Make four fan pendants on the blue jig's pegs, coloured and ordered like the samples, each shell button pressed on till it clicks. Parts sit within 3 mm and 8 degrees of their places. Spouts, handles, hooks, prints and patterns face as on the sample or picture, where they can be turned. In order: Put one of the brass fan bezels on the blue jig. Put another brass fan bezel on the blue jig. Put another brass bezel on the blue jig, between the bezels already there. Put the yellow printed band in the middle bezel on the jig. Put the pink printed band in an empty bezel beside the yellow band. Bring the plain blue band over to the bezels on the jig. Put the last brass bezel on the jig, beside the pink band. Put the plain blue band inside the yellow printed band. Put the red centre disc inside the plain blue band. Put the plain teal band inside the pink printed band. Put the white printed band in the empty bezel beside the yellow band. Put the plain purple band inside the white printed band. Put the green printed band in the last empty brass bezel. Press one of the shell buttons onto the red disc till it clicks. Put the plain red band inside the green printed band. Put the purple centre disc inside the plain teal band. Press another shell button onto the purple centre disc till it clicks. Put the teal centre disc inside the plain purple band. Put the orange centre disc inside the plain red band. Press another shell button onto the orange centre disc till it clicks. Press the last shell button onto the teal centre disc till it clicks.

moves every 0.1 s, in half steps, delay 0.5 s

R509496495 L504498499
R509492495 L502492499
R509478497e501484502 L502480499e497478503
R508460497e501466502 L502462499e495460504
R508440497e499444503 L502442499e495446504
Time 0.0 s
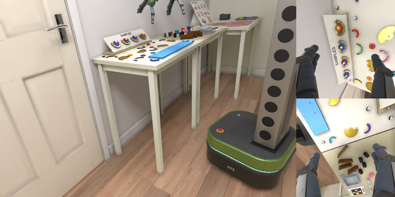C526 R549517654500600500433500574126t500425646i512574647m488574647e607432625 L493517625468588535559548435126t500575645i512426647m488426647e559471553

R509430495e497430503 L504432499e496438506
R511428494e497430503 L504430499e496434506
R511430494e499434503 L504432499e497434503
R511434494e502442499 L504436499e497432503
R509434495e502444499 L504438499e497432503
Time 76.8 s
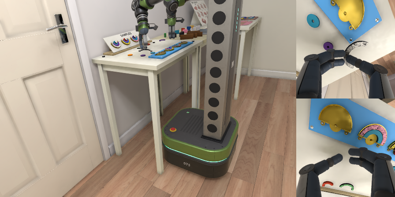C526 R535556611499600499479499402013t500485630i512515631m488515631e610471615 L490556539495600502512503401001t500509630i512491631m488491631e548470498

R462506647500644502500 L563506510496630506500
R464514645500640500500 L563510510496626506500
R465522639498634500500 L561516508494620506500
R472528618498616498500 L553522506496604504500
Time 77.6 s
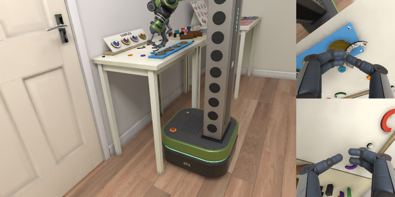C526 R523557655497600501402497519013t500485630i512515631m488515631e577473616 L510557542494600503404495472001t500509630i512491631m488491631e528461469

L508506499500508500500
R502502502
hold
Lt500488492i500509495
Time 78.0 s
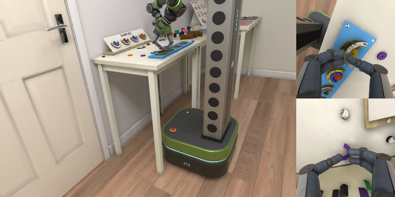C526 R519562672499600501427499568013t500485630i512515631m488515631e564467632 L516560543493600504403492522001t500509630i512491631m488491631e510459470

hold
L502500500
R500506500 L502506500502500506500
R500512498 L502510500503500510500
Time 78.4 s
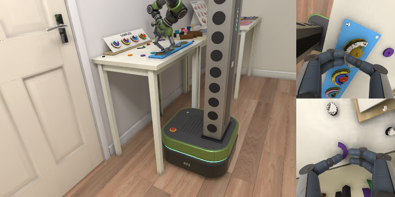C526 R518564674500600500433500574013t500485630i512515631m488515631e561465636 L518562543493600504405492530001t500509630i512491631m488491631e507459472

R500516498 L502512500503500510500
R500516500 L502512500
R500512500 L504508500
R502510500500500498500t500504500i500496500m500496500 L506506498500500500500
Rt500505500i500495500m500495500 L506504498496500496500
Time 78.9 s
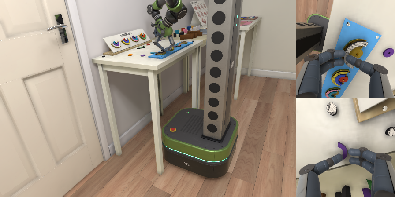C526 R518565675500600500433500574013t500485630i512515631m488515631e561465636 L518562543493600504405492530001t500509630i512491631m488491631e506459472

Rt500505500i500495500m500495500 L504504498493500492500
Rt500505500i500495500m500495500 L502502500493498488500
R502500498t500505500i500495500m500495500 L502502500493500488500
Rt500502499i500499499m500498499
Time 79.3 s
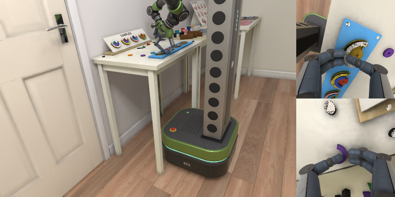C526 R518567674500600500433500574013t500485630i512515631m488515631e559464638 L518564543489599506405488529001t500509630i512491631m488491631e503460476

Rt500503497i500497497m500497497
Rt500503497
Rt500505497i500495497m500495497
Rt500506498i500494498
